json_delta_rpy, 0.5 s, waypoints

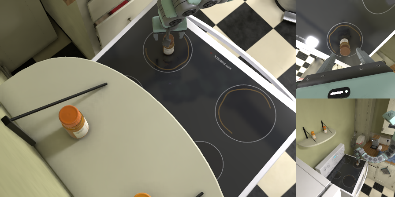R 589 -26 1033, -9 -13 -99, 81 -59 0, 76. Base. Camera 1080 513 2479, -18 -26 -95, -76 64 -3

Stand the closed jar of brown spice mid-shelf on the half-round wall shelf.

{"arm": {"position": {"x": 2.0, "y": -9.7, "z": -28.5}, "rotation": {"roll": -28.5, "pitch": 18.9, "yaw": 34.4}}}
